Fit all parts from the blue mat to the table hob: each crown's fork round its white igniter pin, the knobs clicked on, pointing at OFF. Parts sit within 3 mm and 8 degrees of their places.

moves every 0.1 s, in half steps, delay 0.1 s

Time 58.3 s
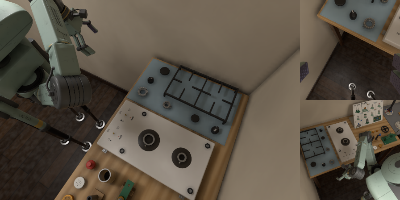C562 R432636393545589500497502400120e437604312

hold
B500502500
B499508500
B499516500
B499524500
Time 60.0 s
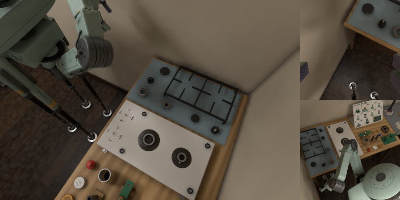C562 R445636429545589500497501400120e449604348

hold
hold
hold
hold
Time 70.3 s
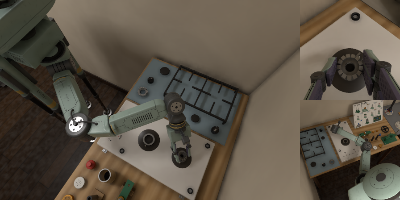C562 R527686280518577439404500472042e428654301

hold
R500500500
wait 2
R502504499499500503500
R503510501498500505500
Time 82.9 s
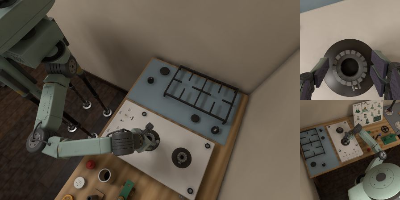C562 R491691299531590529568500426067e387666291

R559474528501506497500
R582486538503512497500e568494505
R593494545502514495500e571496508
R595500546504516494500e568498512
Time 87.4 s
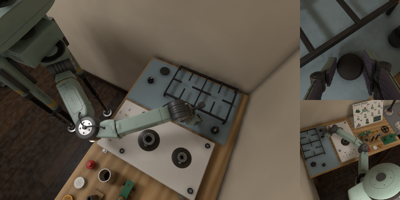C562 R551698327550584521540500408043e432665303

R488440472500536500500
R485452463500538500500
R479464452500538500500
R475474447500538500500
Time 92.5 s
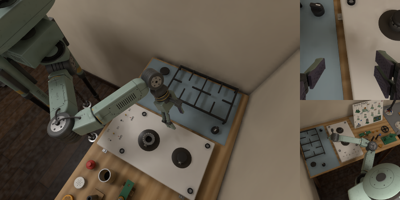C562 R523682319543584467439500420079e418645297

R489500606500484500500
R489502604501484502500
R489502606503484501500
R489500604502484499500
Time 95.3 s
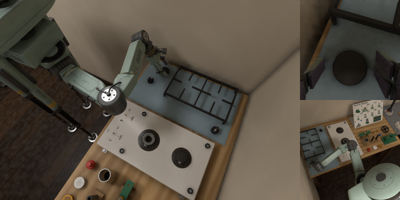C562 R515701405554584489480500402079e457647326

hold
hold
R500500500500500500476
hold
hold
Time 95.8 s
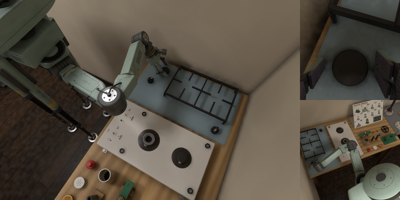C562 R515702405554584489480500402076e457648325

hold
hold
hold
hold
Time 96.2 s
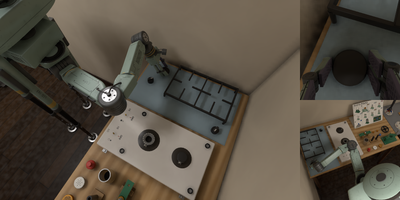C562 R515702405554584489480500402058e457647325

R500502500500500500495
hold
hold
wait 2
R500482500
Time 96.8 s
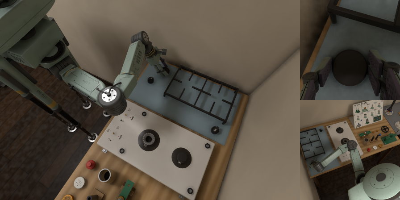C562 R515702405554584489480500402058e457647325

R499458498
R498434488500504500500
R494424472500508500500
R488430445500512500500
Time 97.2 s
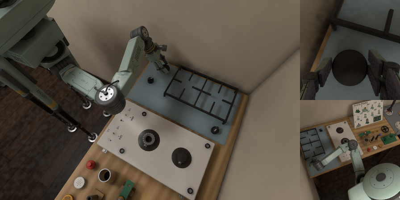C562 R515695404553584488479500402057e456644325

R482446419500514500500e450486450
R478466399500516500500
R476486392500516500500
R475498390500516500500
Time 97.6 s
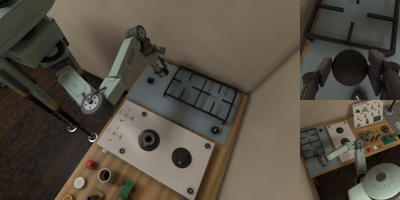C562 R510683386552584483469500405057e446640315

R473500391500516500500
R474502388498516501500
R476500392498514501500
R475500390498516501500
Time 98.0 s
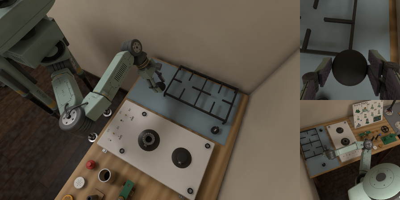C562 R505683363550584477458500409057e428642303

R474500392500516500500
R475500390500516500500
R476498392500516500500
R474500388498516501500
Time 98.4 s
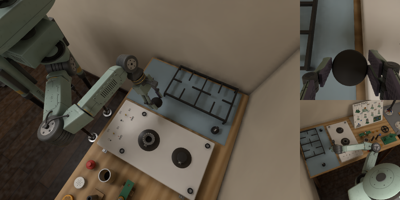C562 R500683343547584473450500414057e410645295

R474500392498516501500
R476500398498516501500
R477500402500514500500
R479500412500512500500
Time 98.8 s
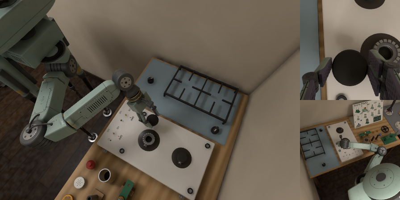C562 R494683317543584466439500421057e394648292

R482502426500508500500
R488506443497506499500
R491508457497504499500
R492508473
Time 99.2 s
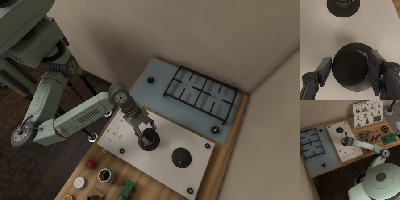C562 R491684302542583464435500424057e384651291

R497508486500502500500
hold
R500502500
hold
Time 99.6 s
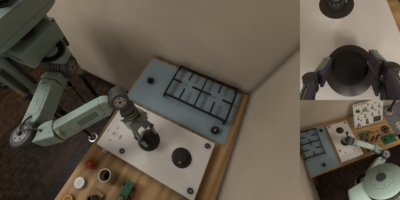C562 R490685299541583463434499425057e382652291

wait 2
R500504500
R500508500
R500512500
R500514500
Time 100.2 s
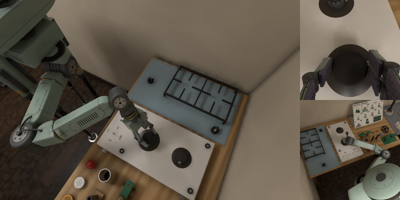C562 R490686300541583463434500425057e382652291

R499512498
R499510498
hold
hold
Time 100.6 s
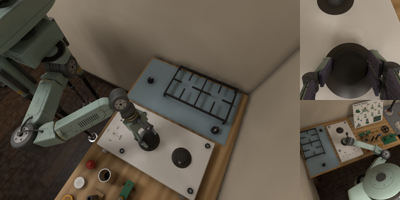C562 R490689299541583463434500425057e382654291

hold
R500502500500500500510
hold
hold
hold
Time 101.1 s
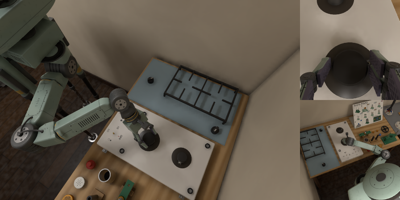C562 R490689299541583463434500425065e382654291

hold
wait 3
R501480502500500500460
R505464507
R520460527
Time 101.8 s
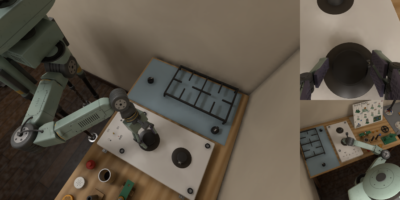C562 R490689299541583463434500425068e382653291

R539470548501498502500
R556482567501494502500
R563492575503494501500
R566498578503494501500e592492514
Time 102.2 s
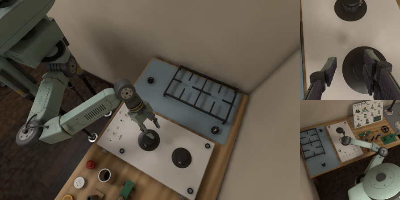C562 R498681308541584464435499424039e393648292

R567498580501492502500
R569500584500492500500
R568500582500494500500
R567500580503494501500
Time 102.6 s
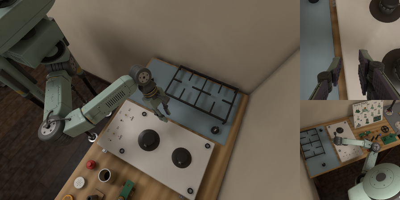C562 R512681325542585467439499421028e412645296

R568500582503492501500
R565500581502492499500
R565500581502492499500
R567500580500492500500
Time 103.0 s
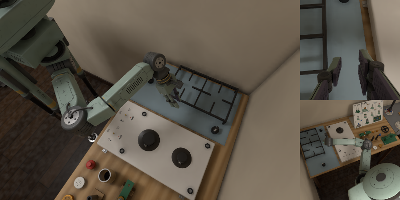C562 R526681342542586470443500418028e431643304

R567500580500492500500
R565502579503494501500
R558504573503494501500
R550512561500494500500
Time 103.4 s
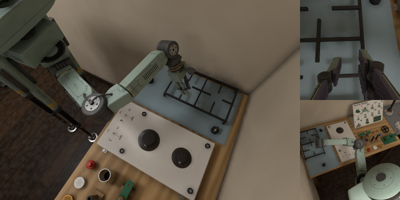C562 R540681359543586473447500415028e447642316

R541518549
R529526534502496499500
R519528523
R510522509
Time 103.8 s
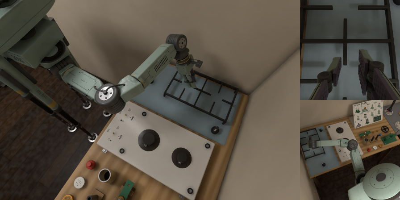C562 R549684370543587474449499414028e456643326

R504514505
R500508500
hold
hold
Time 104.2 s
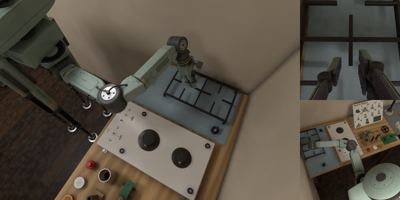C562 R550688372543587475450500413028e457645327

hold
R506512498
R511524494
R516534490
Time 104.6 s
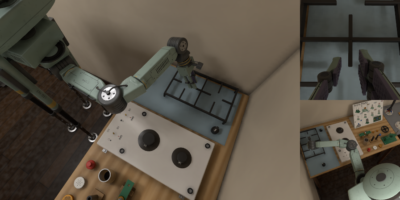C562 R551690371543587475450500413028e457645327

R517536489
R516536490500502500500
R514532491
R512524491
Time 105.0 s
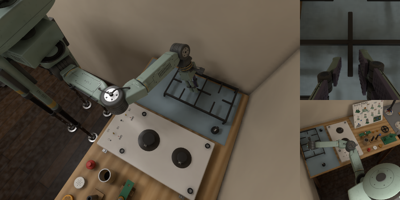C562 R554697369543587475449500414028e458649327

R509514497
R504508499
hold
hold
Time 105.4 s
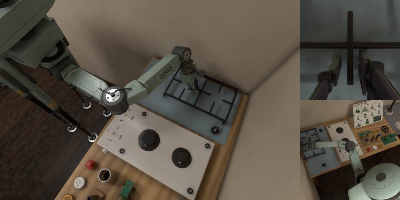C562 R556700368543587475450500414028e459651328

hold
R500500500500500500472
hold
hold
hold
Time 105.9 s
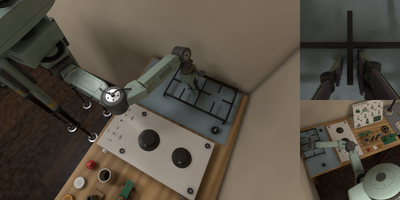C562 R556700368543587475450500414018e459651328

hold
hold
hold
hold
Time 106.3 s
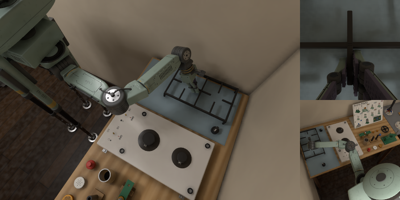C562 R556700368543587475449500414007e459651328

hold
hold
R500492500
R500482500
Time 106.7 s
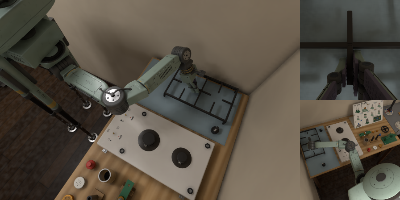C562 R556700368543587475449500414007e459651328

R500464500
R500448500
R501440502
R497442503
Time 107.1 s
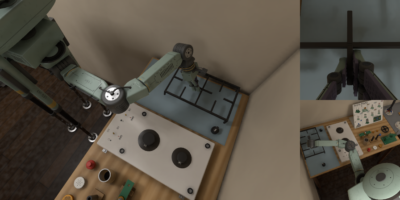C562 R556696368541588476449500414007e459649328

R498454501
R498468501
hold
hold
